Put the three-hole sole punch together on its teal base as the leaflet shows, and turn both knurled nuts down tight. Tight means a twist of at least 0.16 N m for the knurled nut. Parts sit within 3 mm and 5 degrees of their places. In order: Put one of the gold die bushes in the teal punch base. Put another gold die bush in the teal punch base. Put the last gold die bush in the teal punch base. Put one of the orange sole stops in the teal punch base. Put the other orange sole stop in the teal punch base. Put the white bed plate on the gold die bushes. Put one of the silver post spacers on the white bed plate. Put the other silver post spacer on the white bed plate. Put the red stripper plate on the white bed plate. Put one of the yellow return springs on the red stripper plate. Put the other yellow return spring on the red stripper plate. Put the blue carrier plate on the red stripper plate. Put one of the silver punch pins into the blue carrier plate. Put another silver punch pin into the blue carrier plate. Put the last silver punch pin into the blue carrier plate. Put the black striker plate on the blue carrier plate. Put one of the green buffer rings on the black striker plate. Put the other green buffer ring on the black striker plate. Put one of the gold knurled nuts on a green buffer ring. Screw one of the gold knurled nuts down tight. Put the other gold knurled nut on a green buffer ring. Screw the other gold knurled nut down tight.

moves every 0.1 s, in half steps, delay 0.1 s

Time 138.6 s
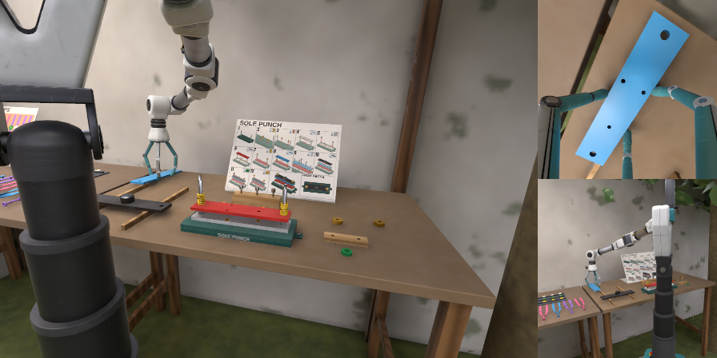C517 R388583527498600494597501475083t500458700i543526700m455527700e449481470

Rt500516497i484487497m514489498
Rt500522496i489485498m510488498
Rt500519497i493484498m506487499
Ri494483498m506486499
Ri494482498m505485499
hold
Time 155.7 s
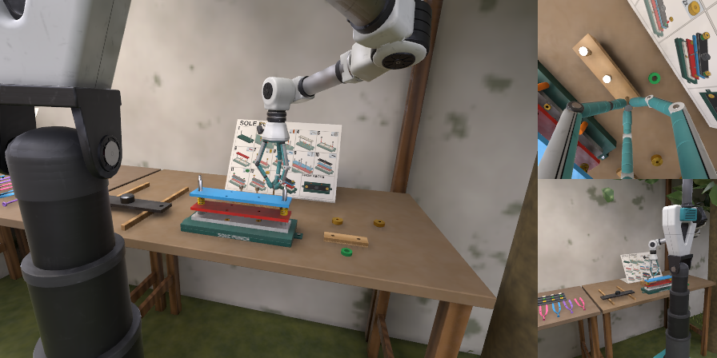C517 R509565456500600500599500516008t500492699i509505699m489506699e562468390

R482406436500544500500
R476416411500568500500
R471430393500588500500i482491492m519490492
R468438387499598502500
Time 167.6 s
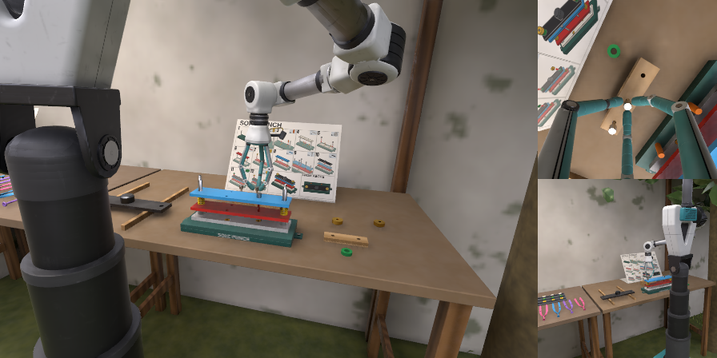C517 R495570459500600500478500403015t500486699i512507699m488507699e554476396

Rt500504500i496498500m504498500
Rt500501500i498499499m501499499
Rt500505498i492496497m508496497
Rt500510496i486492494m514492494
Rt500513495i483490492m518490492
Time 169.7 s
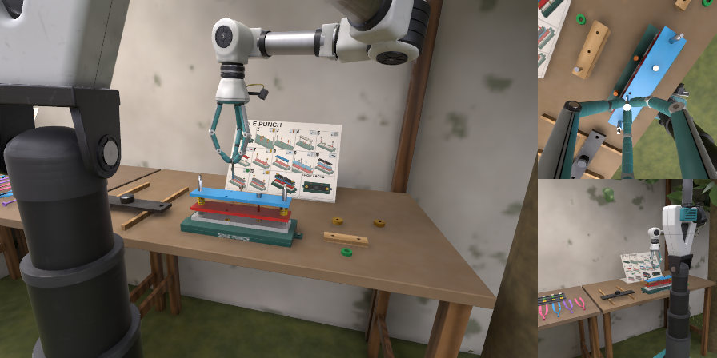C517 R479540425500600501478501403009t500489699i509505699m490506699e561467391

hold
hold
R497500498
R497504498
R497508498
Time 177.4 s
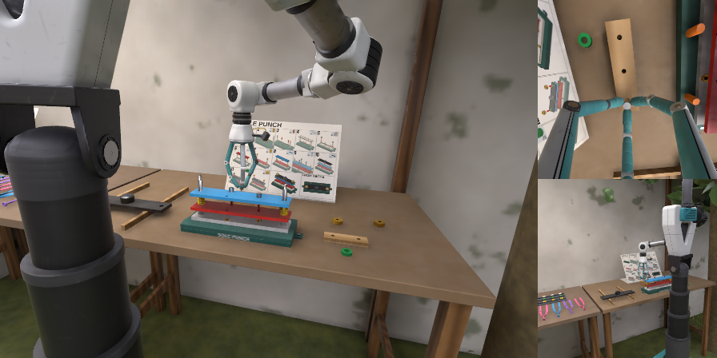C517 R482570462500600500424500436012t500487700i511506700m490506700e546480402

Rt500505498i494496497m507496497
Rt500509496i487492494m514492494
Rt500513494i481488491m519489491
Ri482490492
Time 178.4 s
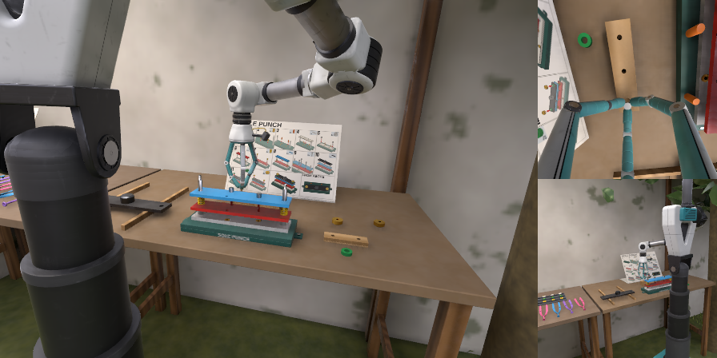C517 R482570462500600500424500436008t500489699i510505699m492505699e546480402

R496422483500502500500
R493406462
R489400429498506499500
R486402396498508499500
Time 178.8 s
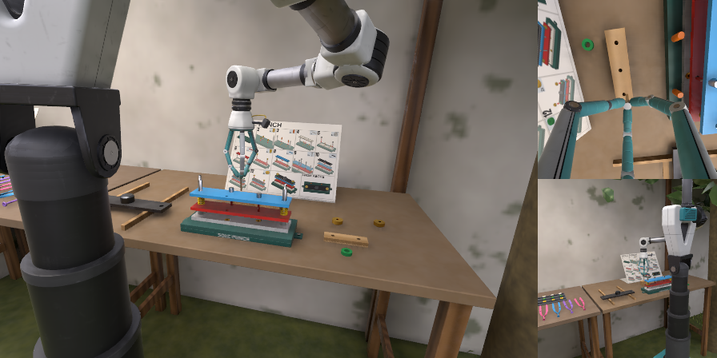C517 R481555457500600500423500437008t500489699i510505699m492505699e550475401

R484410373498510499500
R483420360498510499500i481491492
R482432358498512499500
R481442359498512499500e535478463
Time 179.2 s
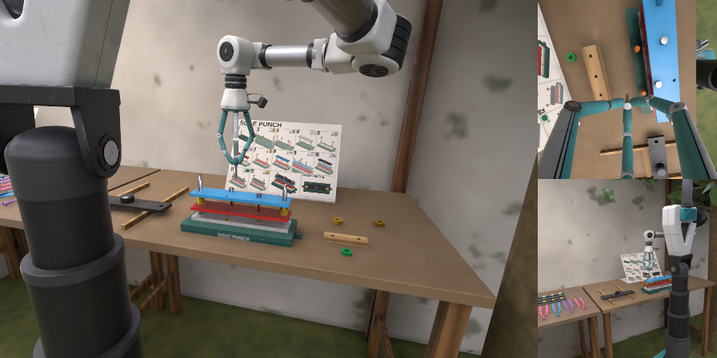C517 R479543439500600501420501441008t500489699i510506699m492505699e556472396

R482462372498512499500e531484467
R486484393497510501500
R490510427497506501500
R494526458
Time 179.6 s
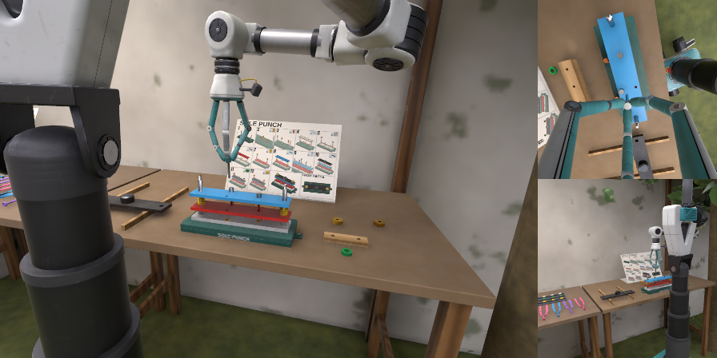C517 R477537419500600501416501446008t500489699i510506699m492505699e560469391

R495522482
hold
R497502498
hold
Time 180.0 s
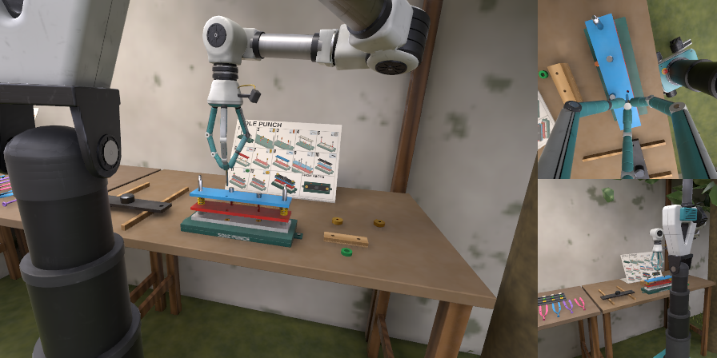C517 R476541415500600500416500447008t500489699i510506699m492505699e561471390

hold
R498500499499500502500
R499506497498500503500
R499510497
R499512497498500503500
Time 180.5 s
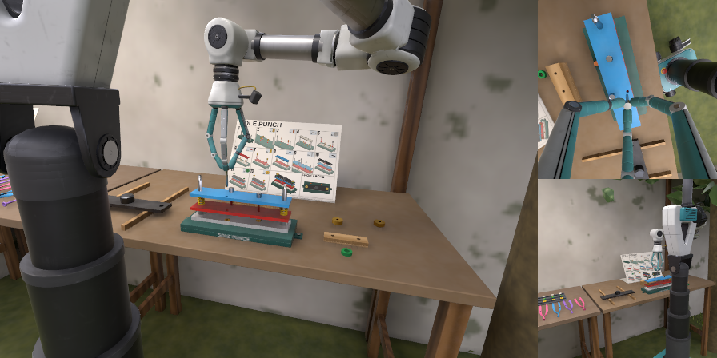C517 R476542415499600499416499446008t500489699i510506699m492505699e561471389

R498512499
R497512498
R498512496
R498512496
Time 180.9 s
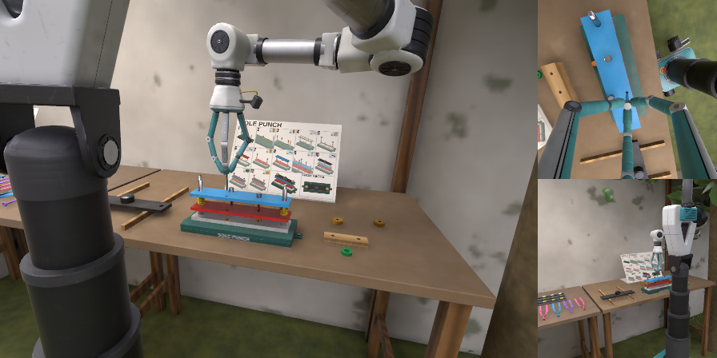C517 R476544415498600498416497446008t500489699i510506699m492505699e562471388

R498512499
R498512499
R498512499
R497512498
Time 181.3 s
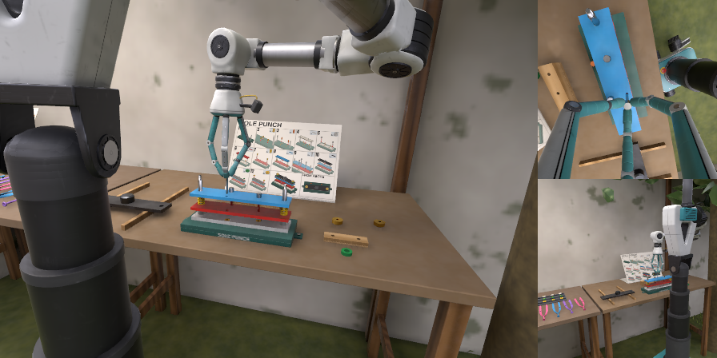C517 R477546415498600498416497446008t500489699i510506699m492505699e561472387

R497512498t500511497i481491492m518490492
R497512498
R498512499
R498512499
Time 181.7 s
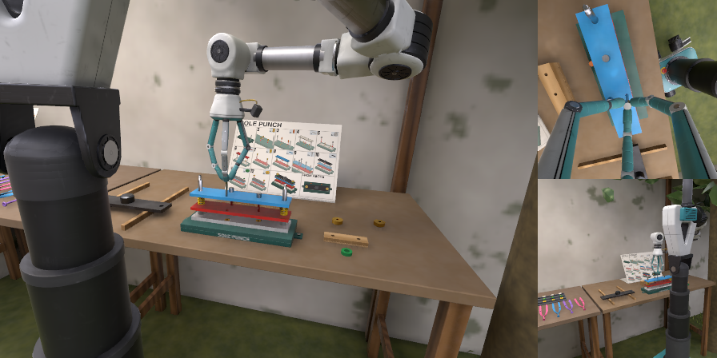C517 R476549415498600498416497447008t500489699i510506699m492505699e561473387

R498512499
R497512498
R497512498
R498512496
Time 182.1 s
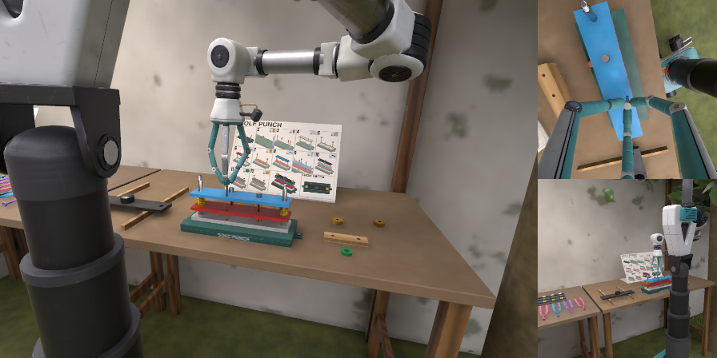C517 R476551415498600498416497446008t500489699i510506699m492505699e561474387

R498512496
R498512496
R498512499
R498512499
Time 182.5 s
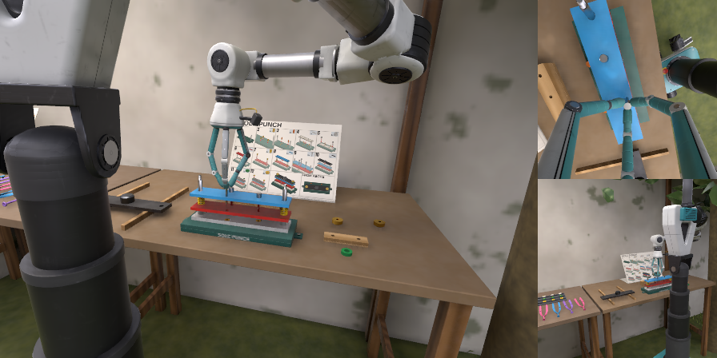C517 R476554415498600498416497446008t500489699i510506699m492505699e561475386

R498512499
R497512498
R497512498
R497512498
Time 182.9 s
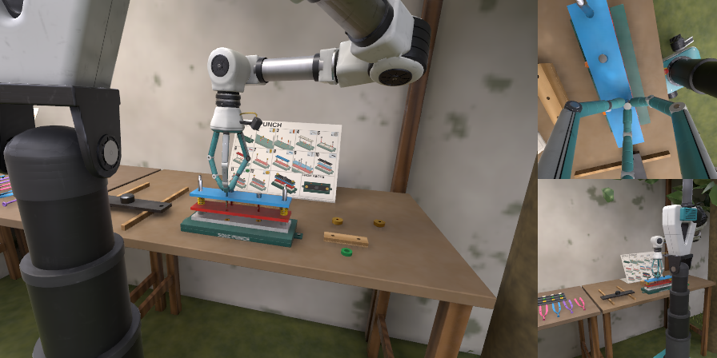C517 R477556415498600498416497446008t500489699i510506699m492505699e561476386

R498512496
R499512497
R499510497t500506498i490496496m509495496
R498506499t500501500i500500501m500500501
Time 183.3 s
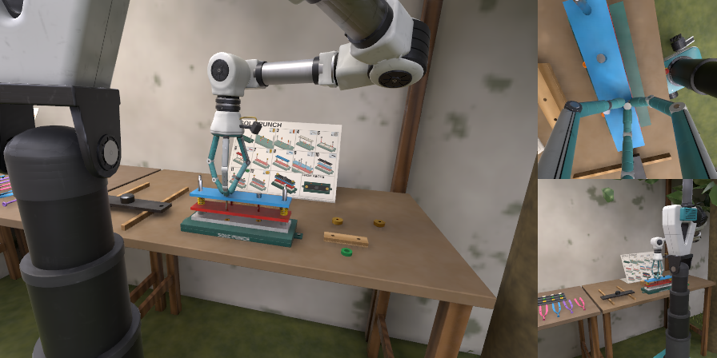C517 R477558415498600498416497446008t500489699i510506699m492505699e561477386

Rt500499500i501500500m499500500
Rt500498500i501500500m499500500
Rt500498500i501501499m499501499
Rt500497500i502501500m498501500
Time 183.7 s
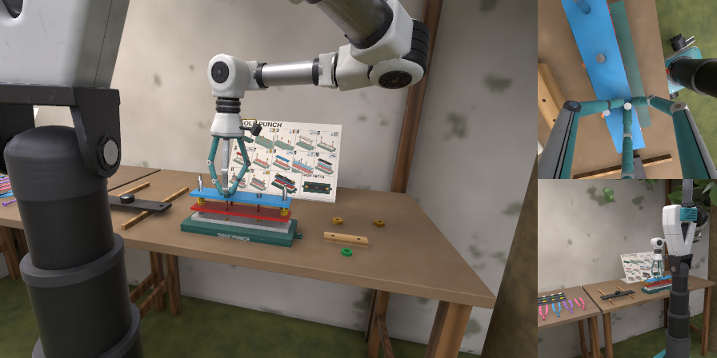C517 R477559415498600498416497446013t500487699i512507700m490506700e561477386

Rt500496500i503502500m495503500
Rm496502500
hold
hold
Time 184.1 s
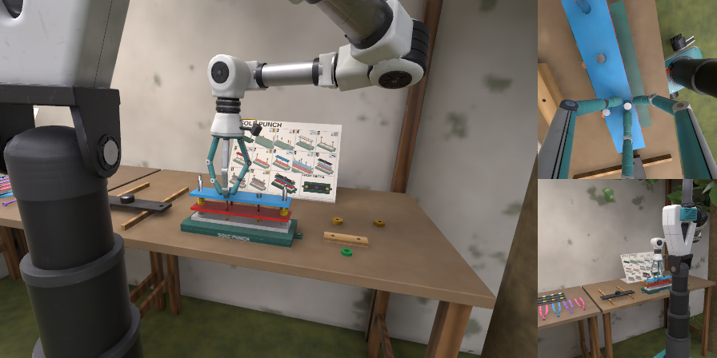C517 R477559415498600498416497446021t500483699i515509700m485509700e561477386

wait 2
R497478498t500495500i505503500m495503500
R494454498t500489500i510505500m490505500
R478424505501496498500t500486500i512507500m488507500e495476526
R454410513501490498500e476478551
R418420528501482498500
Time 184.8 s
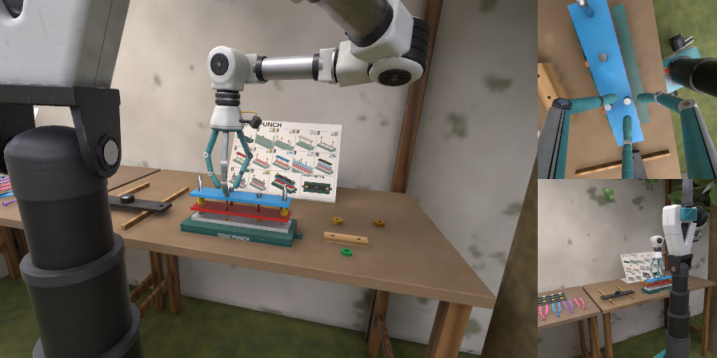C517 R476553415498600499416497446043t500472699i524514700m476514700e560476387

R387446539498474499500
R365480546498466499500
R356506550501462498500
R354522549503460499500
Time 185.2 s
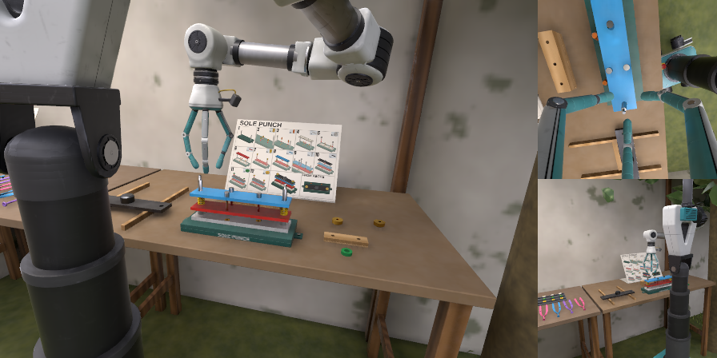C517 R460543421498600498424497436052t500467699i528516700m472516700e547477403

R355530547503460499500
R357534548503460499500
R357536548503460499500
R357536548503460499500
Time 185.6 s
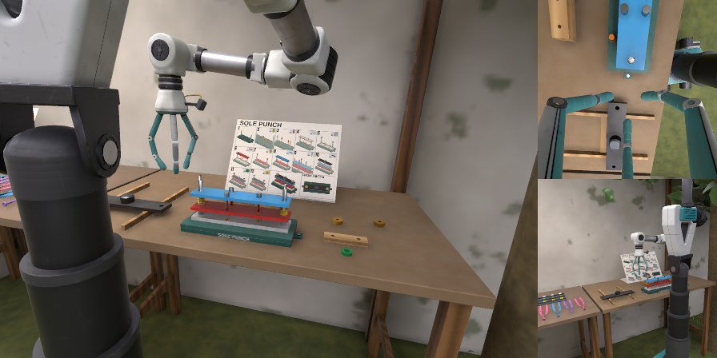C517 R436548430500600498441498420052t500467699i528516700m472516700e523482418

R357538548502460501500
R361542546503460502500
R369548544503462502500
R387552539504468500500
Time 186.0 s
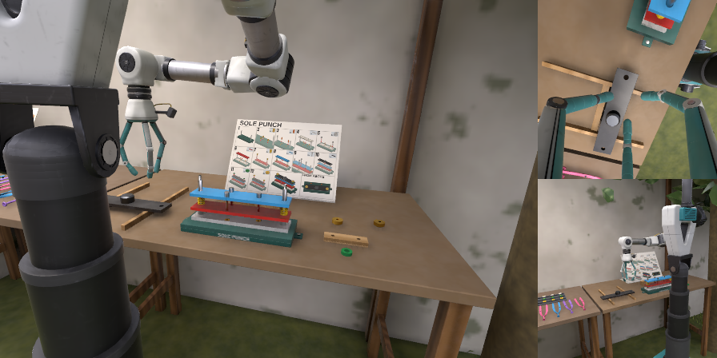C517 R412555438500600498461499408052t500467699i528516700m472516700e500484425

R409556530503474499500
R440554519
R467546510503492502500
R489530502
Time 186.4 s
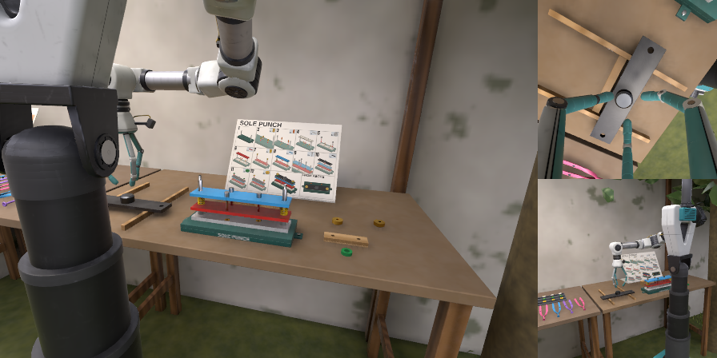C517 R396564444501600499476499403052t500467699i528516700m472516700e482485426

hold
R498504499
R498500499500500500500
hold
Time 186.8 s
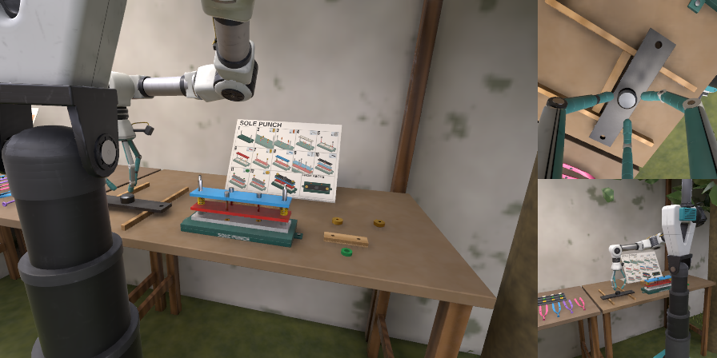C517 R395568445500600500477500403052t500467699i528516700m472516700e481487425

hold
hold
R497516498
R497534498
R498548496
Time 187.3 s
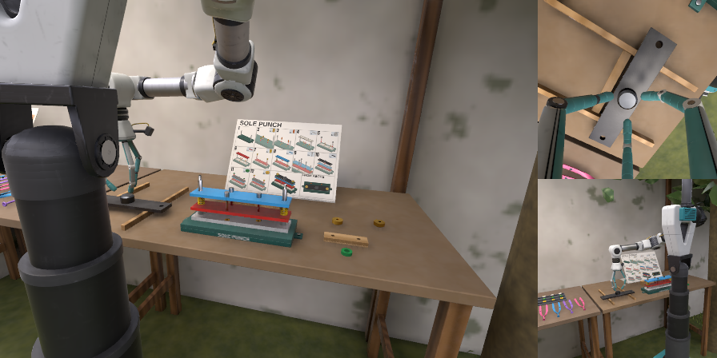C517 R394569445500600500478500403052t500467699i528516700m472516700e481487425

R498544499
R499530497
hold
hold
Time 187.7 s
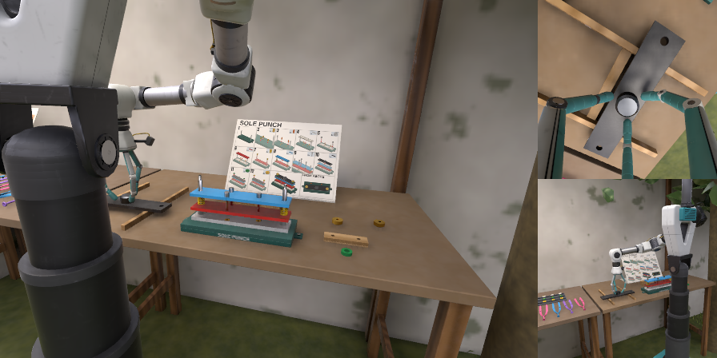C517 R394576445500600500477500403052t500467699i528516700m472516700e480490423

Rt500503500i497498500m503498500
Rt500505500i495497500m505497500
Rt500505500
Rt500505500i495497500m505497500
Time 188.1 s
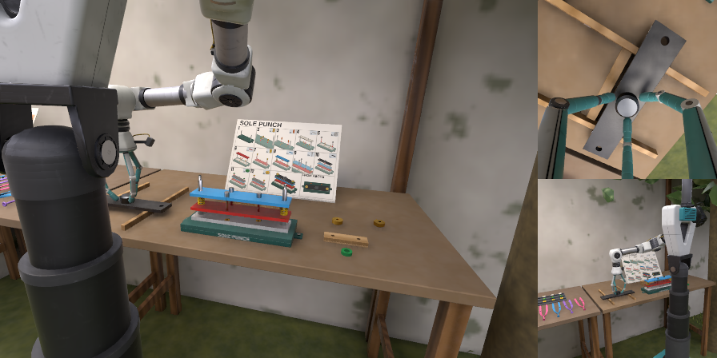C517 R394576445500600500477500403043t500471699i524514700m476514700e480490423

Rt500505500i495497500m505497500
Rt500505500i495497500m505497500
Rt500504499i494497498m506497498
Rt500510497i486492495m514492495
Rt500517494i478487491m522487491
Rt500518494i477486491m523486491
hold
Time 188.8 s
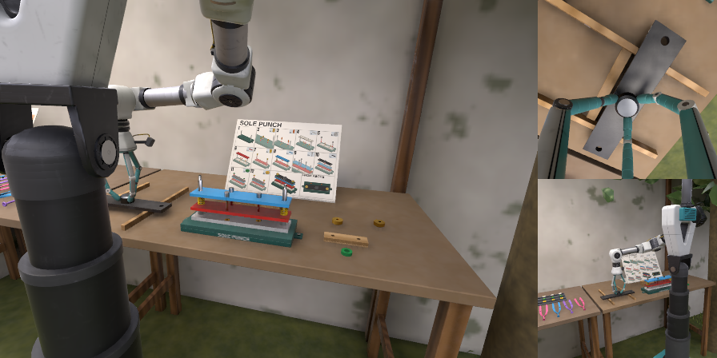C517 R394577445500600500477500403034t500476699i520512699m480512699e480490423

Rt500517495
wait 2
R498476499
R499450497
R505410496
R517378492
R538360486
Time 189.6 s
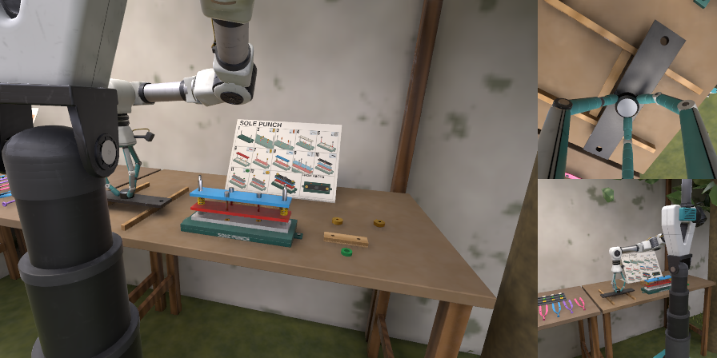C517 R395571445500600500478500403034t500476699i520512699m480512699e481488424

R558358480
R588376471
R609396463
R630424457
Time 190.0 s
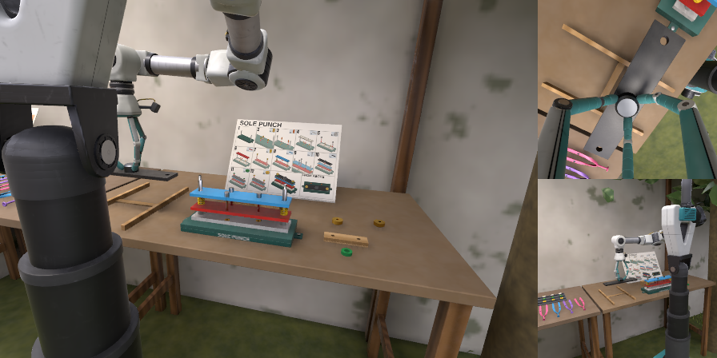C517 R403548442500600501477501403034t500476699i520512699m480512699e492479428

R641446455i479485491m521485491
R647464452
R650472452
R650478452
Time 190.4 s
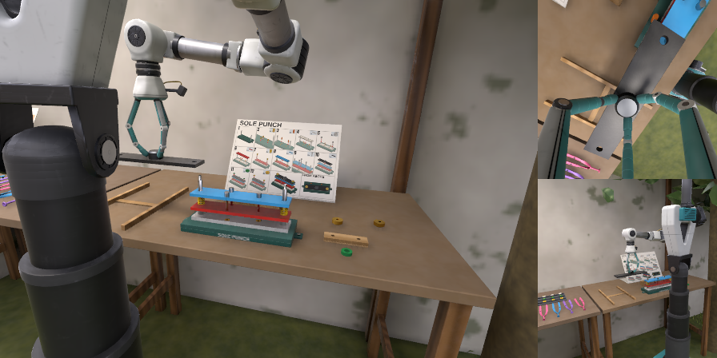C517 R429538435500600501477501403034t500476699i520511699m480512699e520474422

R648478451
R647478452
R647478452
R647484452i478487492m521484492
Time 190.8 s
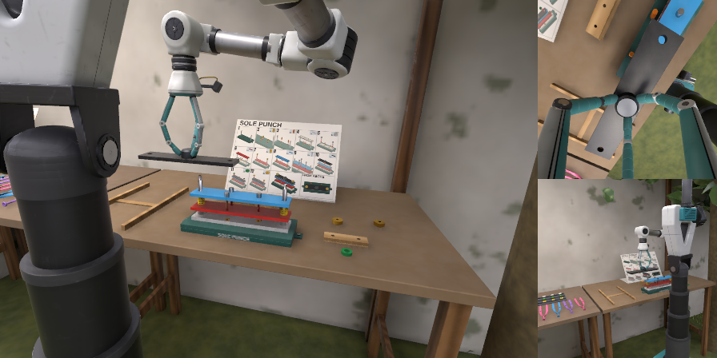C517 R452535428500600501477500403034t500476699i520511699m480512699e539472413

R643492452e629454374
R627504458e611454376
R604516465
R567528477
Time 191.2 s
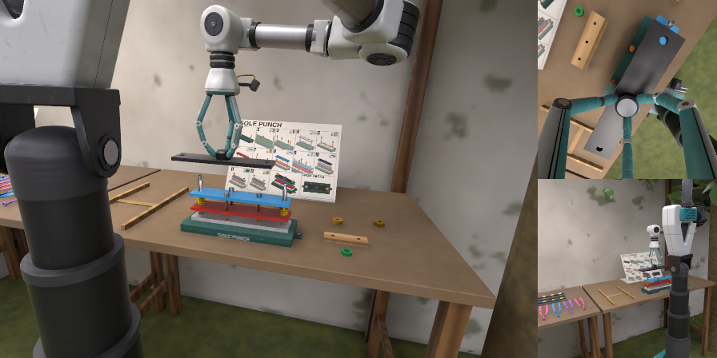C517 R476534421500600500477500403034t500476699i520512699m480512699e560465393

R535534487
R512524493
hold
R499500497
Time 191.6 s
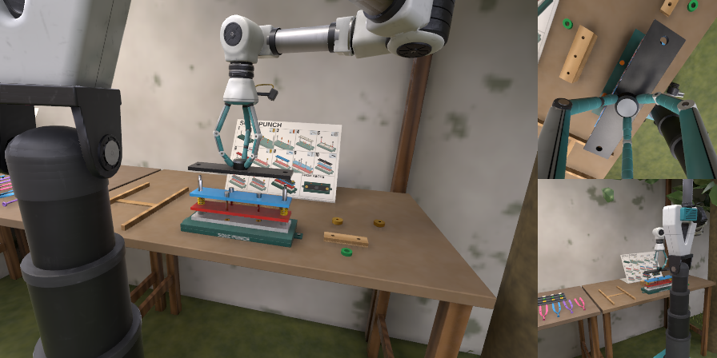C517 R485540418500600500478500403034t500476699i520512699m480512699e566463384

hold
hold
hold
R497498498
R497502498500502500500
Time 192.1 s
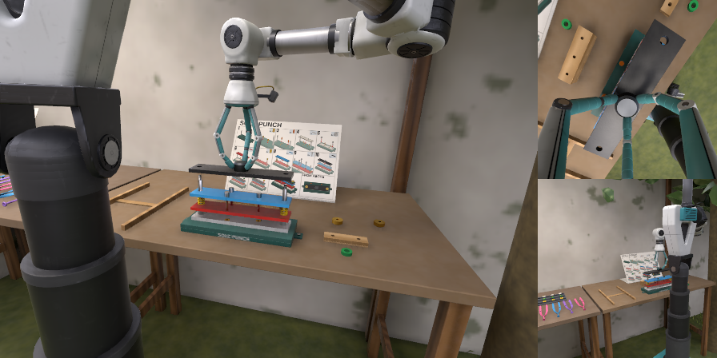C517 R486541418500600500477500403034t500476699i520512699m480512699e566464383

R495506497
R497508498
R497510498
R497510498
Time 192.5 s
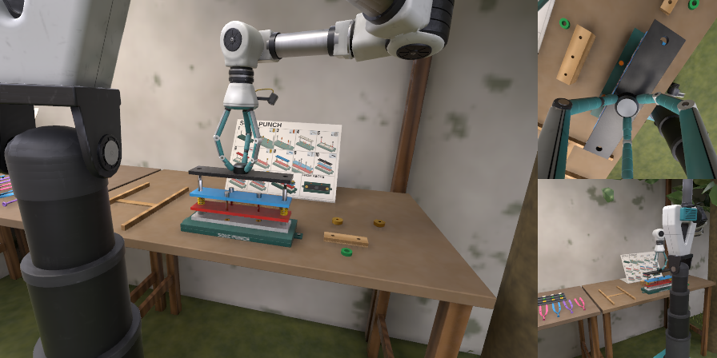C517 R486542418500600500477500403034t500476699i520512699m480512699e566464384

R497510498
R497510498t500517495i479486492m522485491
R499510497
R498510496
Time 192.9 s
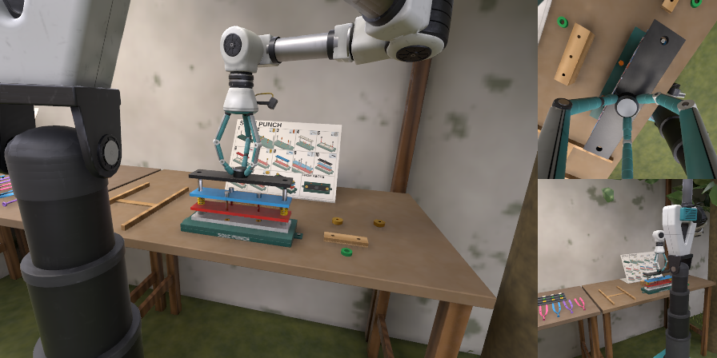C517 R485545418500600500477500403034t500476699i520512699m480512699e566465383

R498508496
R497508498
R497508498
R497510498
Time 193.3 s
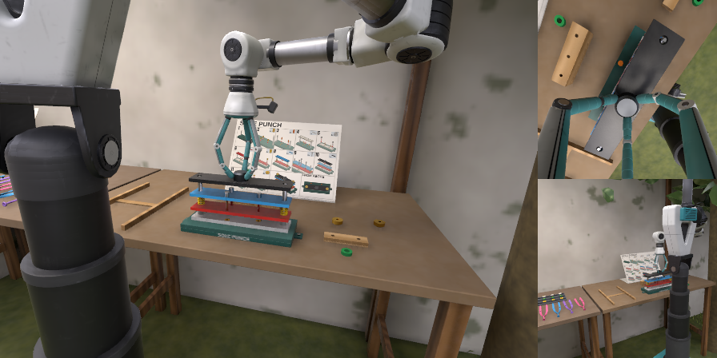C517 R485548417500600500477500403034t500476699i520511699m480512699e566466383

R497508498
hold
hold
hold
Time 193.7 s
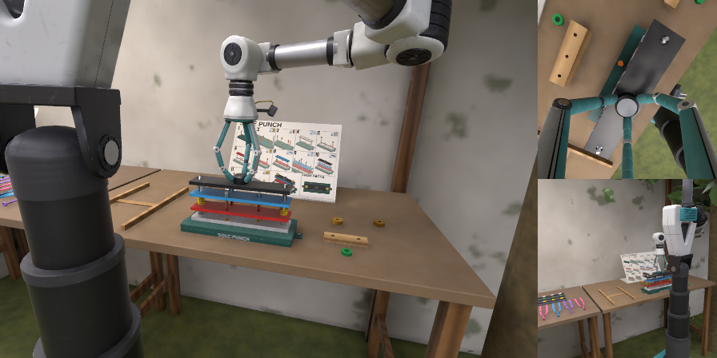C517 R485549418500600500477500403034t500476699i520512699m480512699e566467383

hold
R497506498
R497520498t500513497i484489495m516488494
R498520496t500504499i495496498m506496498
Rt500499500i500501500m499500500
